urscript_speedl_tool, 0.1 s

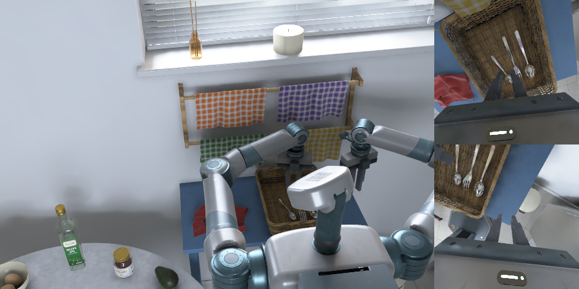R 460 1213 1372, 0 100 -1, 92 0 39, 26. L 238 1251 1428, 0 100 0, 99 0 -15, 25. Base. Camera 1364, -3 58 81, 100 5 0

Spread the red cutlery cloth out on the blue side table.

speedl(in_tool([0.010, -0.068, 0.011, -0.01, 0.01, -0.14]), a=5) # right
rq_move(203) # right
speedl(in_tool([-0.098, -0.159, -0.013, 0.00, 0.02, 0.59]), a=5) # left
rq_move(206) # left
set_base([0.000, 0.000, 0.00])
